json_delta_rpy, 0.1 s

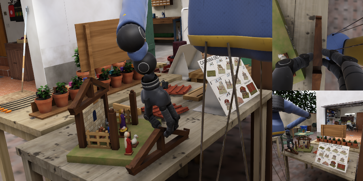R 366 69 117, 0 -26 -97, -100 -9 2, 17, tips 0 -21 176, 15 19 178, -15 19 178. Base. Camera -355 817 554, 73 -64 -26, -67 -73 -9

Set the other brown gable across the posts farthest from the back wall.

{"arm": {"position": {"x": 10.8, "y": -0.7, "z": 16.0}, "rotation": {"roll": 0.0, "pitch": 0.0, "yaw": 0.9}, "grip": 0.02}}
